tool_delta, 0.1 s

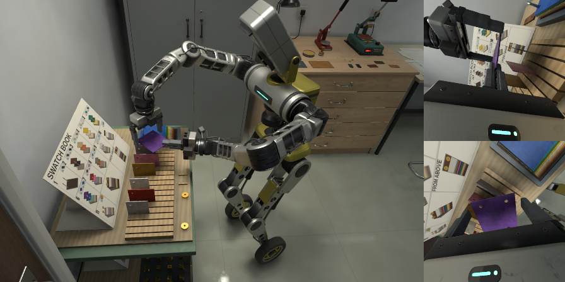R -216 753 894, 0 100 1, 64 -1 77, 110. L -145 763 864, -100 0 9, 0 100 0, 2. Base. Camera 915, 3 65 76, 100 -5 0

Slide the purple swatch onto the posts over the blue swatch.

R501500502500500499500 L500500500500500500498 B500500500
